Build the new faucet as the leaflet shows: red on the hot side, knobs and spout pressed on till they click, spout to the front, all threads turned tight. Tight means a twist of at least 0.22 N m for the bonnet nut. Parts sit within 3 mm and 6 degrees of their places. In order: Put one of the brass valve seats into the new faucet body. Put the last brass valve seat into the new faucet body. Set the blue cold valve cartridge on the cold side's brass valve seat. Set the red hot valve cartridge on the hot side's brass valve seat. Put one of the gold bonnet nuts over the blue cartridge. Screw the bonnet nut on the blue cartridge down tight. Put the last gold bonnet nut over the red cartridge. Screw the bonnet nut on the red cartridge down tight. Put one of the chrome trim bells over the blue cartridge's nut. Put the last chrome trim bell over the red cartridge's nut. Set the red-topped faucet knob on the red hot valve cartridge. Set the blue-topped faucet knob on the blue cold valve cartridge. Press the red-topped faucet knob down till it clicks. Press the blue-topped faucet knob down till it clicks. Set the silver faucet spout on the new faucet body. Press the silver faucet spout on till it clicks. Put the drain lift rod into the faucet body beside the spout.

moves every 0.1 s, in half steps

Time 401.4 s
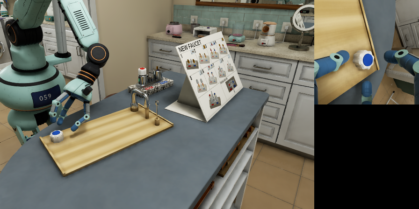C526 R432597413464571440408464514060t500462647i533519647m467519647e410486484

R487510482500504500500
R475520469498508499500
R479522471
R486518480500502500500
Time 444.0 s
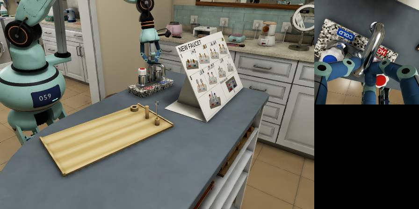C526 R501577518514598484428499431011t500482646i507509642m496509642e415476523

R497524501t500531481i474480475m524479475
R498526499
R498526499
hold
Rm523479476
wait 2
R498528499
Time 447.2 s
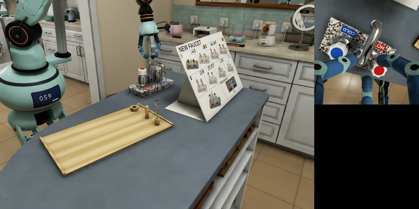C526 R500569520513598485428499431035t500474647i522513646m478514646e412473523

R500498496
R501484475
R499470451499498497500
R498474426497494497500
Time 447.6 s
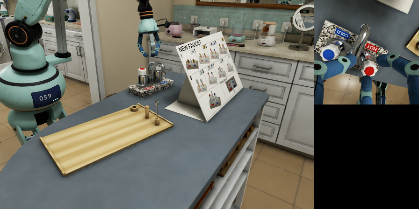C526 R500565513515598484429499430035t500474647i522513646m478513647e410472521

R498484408497490497500
R499494401496486499500
R497498401494484498500
R499502401494480498500
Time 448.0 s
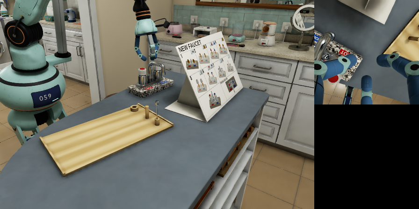C526 R499564491518597483437498422035t500474647i522513646m478513647e408471514

R498504403492478499500
R500506402492478499500
R502508404490476498500
R503512401489476500500
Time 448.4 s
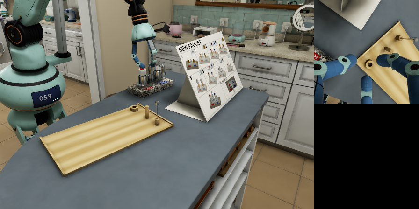C526 R499565469522596481452493412035t500474647i522513646m478513647e408473506

R504514403489476500500
R508518405488478498500
R512522406488480498500
R518528411487482500500
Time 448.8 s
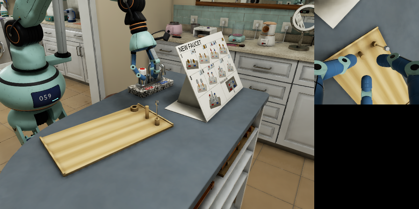C526 R501569448525594477467486407035t500474647i522513646m478513647e411479498

R525534417490484498500
R526540437493488497500
R521540461494494498500
R513526483496496499500
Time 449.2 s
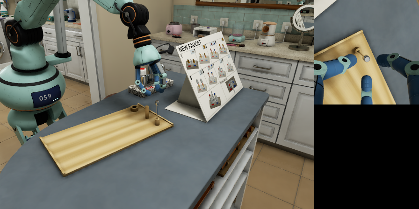C526 R507578436528593474475482405035t500474647i522513646m478513647e417489491

R506508496
R500500500498500499500
R499500502
hold
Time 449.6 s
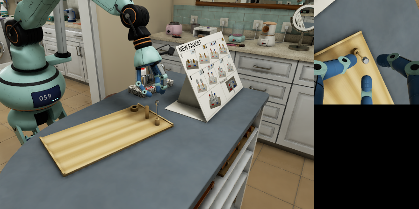C526 R507578436528592474475481405035t500474647i522513646m478513647e417489490

R500502500
R504516491
R506530483
R508532484
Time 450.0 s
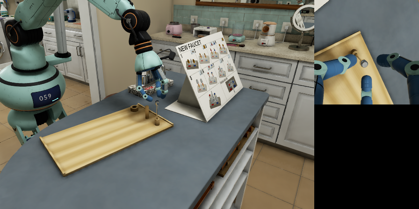C526 R508582434528592474475481405035t500474647i522513646m478513647e419492489

R508526490
R504518495
R503512497
R501506496
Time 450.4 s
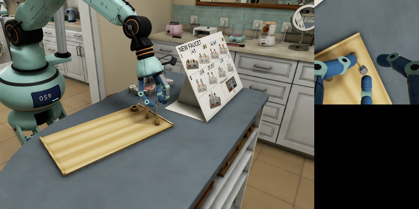C526 R509586432528592474475481405035t500474647i522513646m478513647e421495488

R501502498
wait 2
Rt500505501m504498501
hold
Rt500506501m504498501
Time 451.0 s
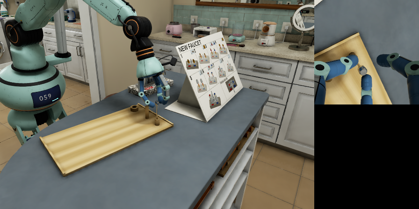C526 R509586432528592474475481405031t500478648i522513646m480511648e421495488

Rt500508499m505497499
Rt500507499m506496499
Rm506497499
Rm504498499
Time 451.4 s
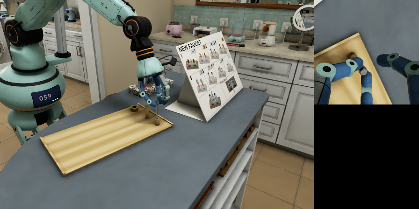C526 R509586432528592474475481405022t500485647i522513646m486508647e421495488

Rt500502499m504497498
Rt500503499m506496498
Rm507495497
Rt500504498m506494497
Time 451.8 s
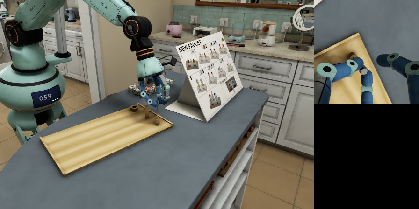C526 R509586432528592474475481405021t500486647i522513646m488508647e421495488

Rt500505498m506493496
R500496500
R500476500
R499450502
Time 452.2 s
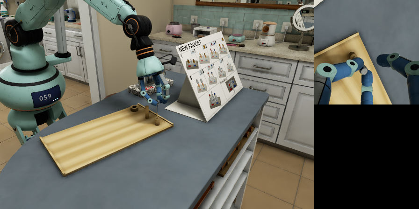C526 R509584432528592474475481405020t500486647i522513646m488508647e420494488

R496430518499498497500
R490420537499496497500
R485422556497492497500
R482434572499488497500
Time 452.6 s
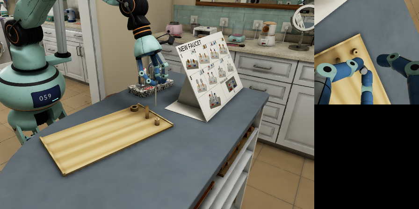C526 R507568440532591473478480405020t500486647i522513646m488508647e414483494

R478442581499486497500
R478448588499486497500
R476454592501486498500
R476462593500484500500
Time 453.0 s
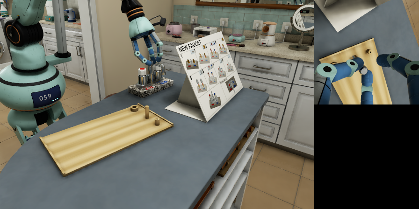C526 R502556459537590476487479403020t500486647i522513646m488508647e403470504

R478466594498482499500
R479470597499482497500
R477474596501480496500
R479478597501478496500
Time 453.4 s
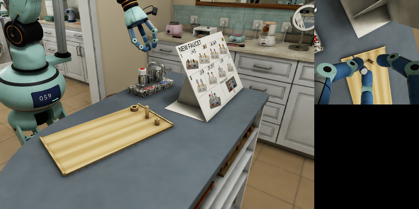C526 R497549480542589480501478403020t500486647i522513646m488508647e392462512

R479486601501478498500
R482492594501480498500
R489496558502488501500
R496498518502496501500
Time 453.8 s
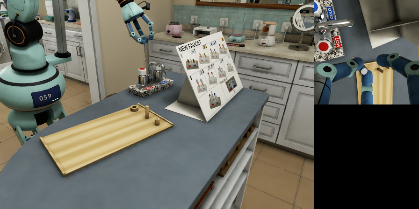C526 R493547499545588485513477404020t500486647i522513646m488508647e385458516

hold
hold
hold
R493512536501492503500
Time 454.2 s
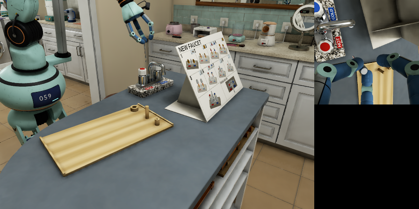C526 R493547499545588486514478403020t500486647i522513646m488508647e385458516

R487526570503484503500
R483536585504480506500
R487546587504478508500
R499558577504480508500
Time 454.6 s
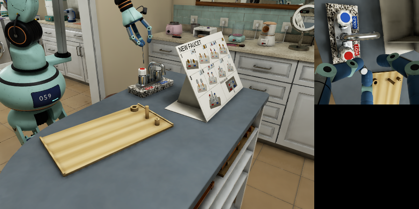C526 R490554516543590494528480406020t500486647i522513646m488508647e386459519

R511564566504484508500
R518566548504488506500
R520556527503494503500
R512532509
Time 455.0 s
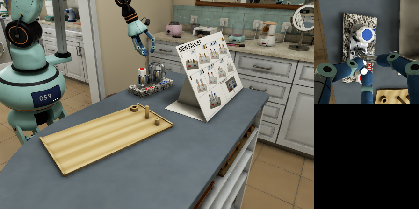C526 R494568527539592499537484408020t500486647i522513646m488508647e397463521

hold
hold
R498500499
hold
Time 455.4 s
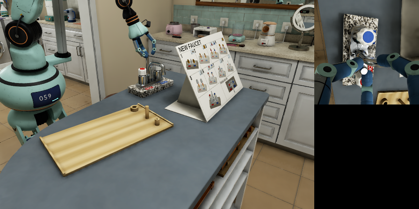C526 R494569527539592500537484408020t500486647i522513646m488508647e398464521

R503504499
R503508497
R501510496
R501508498
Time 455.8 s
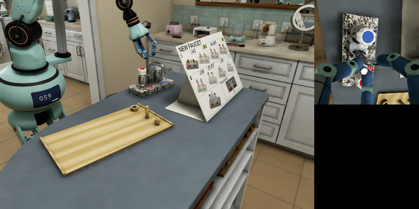C526 R495571526539592500537484408020t500486647i522513646m488508647e399464521

R500508500
R499510502
R500510500
R500508500
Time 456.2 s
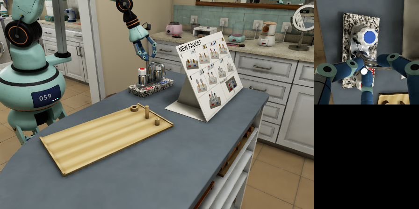C526 R495573527539592500537484408020t500486647i522513646m488508647e400465521

hold
hold
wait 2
R500506500
R500512500
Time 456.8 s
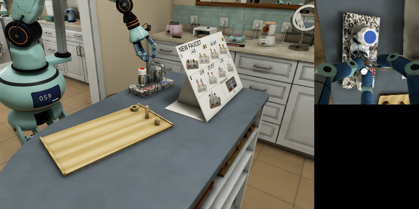C526 R495574527539592500537484408020t500486647i522513646m488508647e400465521

R502514501
R502514501
R500512500
R498510499
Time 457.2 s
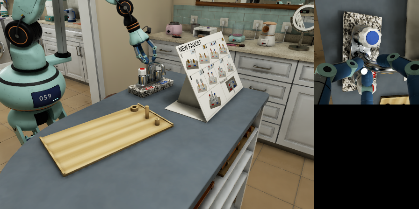C526 R495577527539592499537484408020t500486647i522513646m488508647e402466521

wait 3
Rt500501500m500499500
Rt500501500m500499500
Rt500499500i501501500m499500500
Rt500497500i503502500m498501500
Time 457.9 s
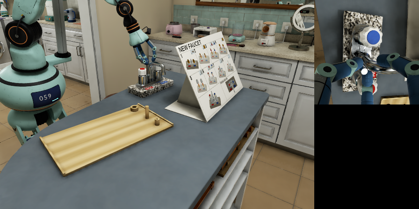C526 R495577527539592499537484408021t500485647i522513646m488509647e402466521

Rt500496499m497502499
Ri500499500
Rt500495500i496498500m495502500
Ri494496500
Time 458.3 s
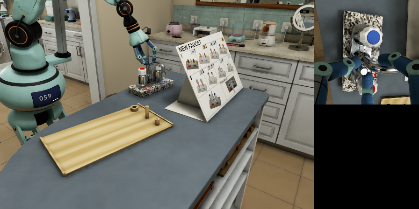C526 R495577527539592499537484408027t500481647i523514646m485510646e402466521

hold
Rm498500500
hold
hold
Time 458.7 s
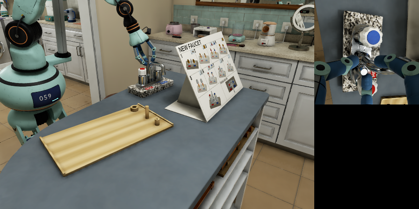C526 R495577527539592499537484408028t500478647i519511646m481511647e402466521

R497464503498498499500t500489499i510506500m490506500
R492426510499498497500t500477499i520512500m480512500
R486410525496496492500
R485414539494492487500t500488500
